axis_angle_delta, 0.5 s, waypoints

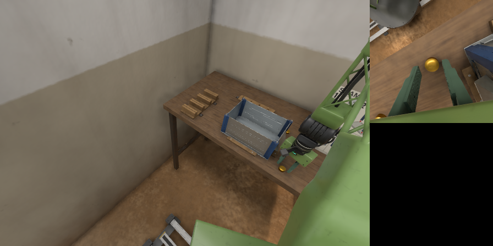R 499 -99 24, -10 8 -99, 66 75 0, 40. Camera 17 217 706, 66 19 -73, 28 -96 0

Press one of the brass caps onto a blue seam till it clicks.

position: 0.1 -0.1 -2.0; rotation: -0.77 0.64 -0.01 0.9
